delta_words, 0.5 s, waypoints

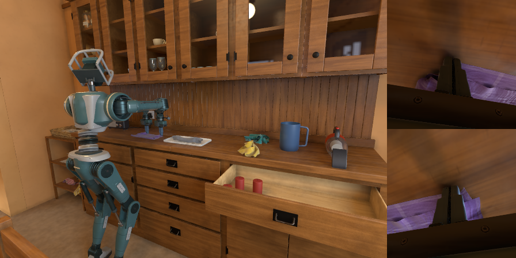R -294 401 1801, 1 100 0, 78 0 -62, 2. L -440 401 1907, 1 100 1, 82 0 -57, 2. Base. Camera 599, -1 20 98, 100 3 0

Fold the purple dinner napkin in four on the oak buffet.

R right 1 up 18 tipaway 4 ccw 2 tipright 3 open 1 L left 1 up 18 near 1 tipaway 4 tipright 3 open 1 B500500500
